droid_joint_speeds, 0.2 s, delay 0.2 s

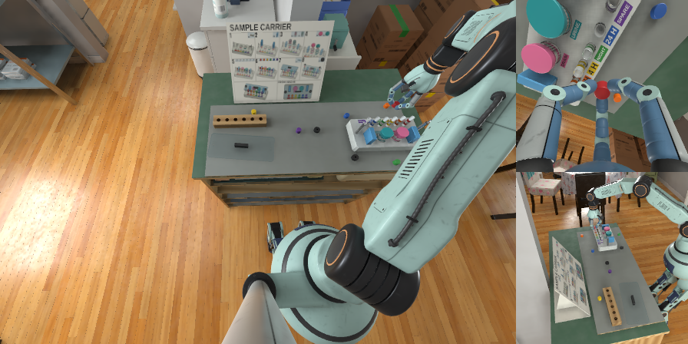R joints 35 45 63 5 66 -36, 506 -368 955, 0 0 -100, 100 -1 0, 18, tips 0 -17 146, 15 8 146, -15 9 147. Torso joints 270. Base. Camera 29 208 1493, 36 -2 -93, -4 -100 0

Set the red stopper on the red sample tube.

[0.23, 0.15, -0.25, 0.01, 0.14, 0.02, 0.98, 0.000, 0.000, 0.000, 0.000, 0.000, 0.000, 0.000, 0.000, 0.000, 0.000, 0.000, 0.000, 0.00]
